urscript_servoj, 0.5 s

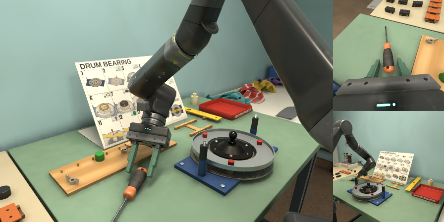R joints 28 53 76 41 78 45, 518 -136 884, 2 71 -70, 100 -3 0, 48. Torso joints 464. Base. Camera 320 348 1239, 24 -91 -34, -96 -27 2
servoj([0.4843, 0.9320, 1.3215, 0.7119, 1.3682, 0.7857])
rq_move(144)
set_torso([0.464])
set_base([0.000, 0.000, 0.0000])

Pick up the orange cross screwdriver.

servoj([0.4840, 0.9426, 1.3177, 0.7139, 1.3751, 0.7811])
